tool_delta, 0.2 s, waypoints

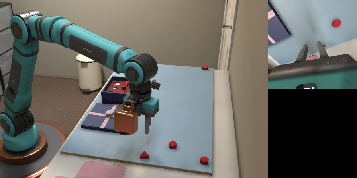R 15 606 870, 0 100 1, 91 0 -42, 35. Base. Camera 695, -1 46 89, 100 1 0

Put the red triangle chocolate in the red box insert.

R457534523500499504500 B500500500
